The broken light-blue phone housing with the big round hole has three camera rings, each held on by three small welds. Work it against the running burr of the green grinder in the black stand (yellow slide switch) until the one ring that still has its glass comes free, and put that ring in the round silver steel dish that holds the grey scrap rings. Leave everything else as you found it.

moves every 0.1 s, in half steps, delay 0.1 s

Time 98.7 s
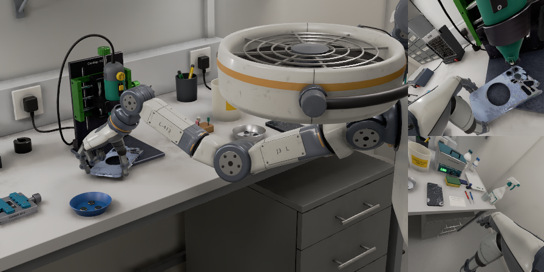C521 R606628641500600501510500599096t515488623i521606624m504606625r487607622l472604602e670587603 L436664617501600509596502471075t515500624i524409625m506410625r490457556l478458551e512640571

hold
hold
hold
hold
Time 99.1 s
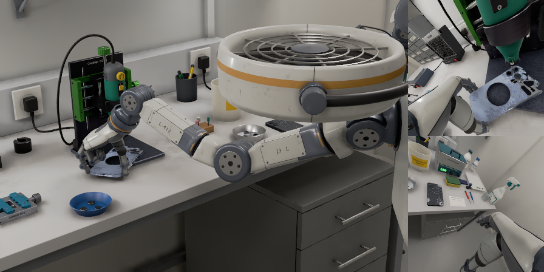C521 R606628641500600501510500599096t515488623i521606624m504606625r487607622l472604602e670587603 L436664617501600509596502471075t515500624i524409625m506410625r490457556l478458551e512640571

hold
hold
hold
hold
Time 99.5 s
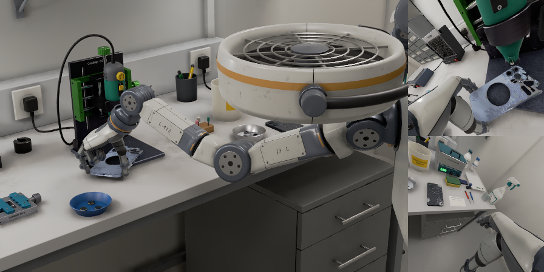C521 R606628641500600501510500599096t515488623i521606624m504606625r487607622l472604602e670587603 L436664617501600509596502471075t515500624i524409625m506410625r490457556l478458551e512640571

hold
hold
hold
Lt503471499
